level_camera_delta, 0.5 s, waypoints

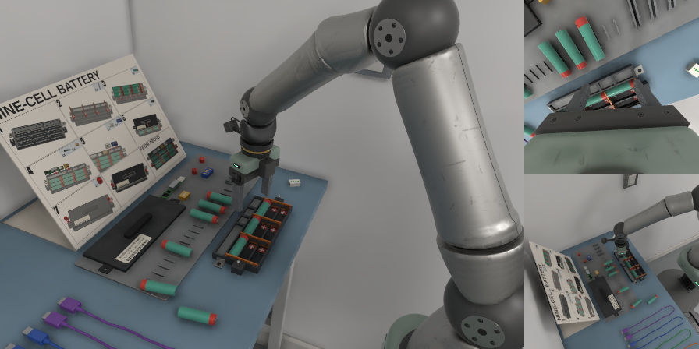R 18 532 728, 0 100 0, 68 0 74, 81. Camera 1379, 4 54 84, 100 -8 0

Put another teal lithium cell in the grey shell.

R437493499500599499500
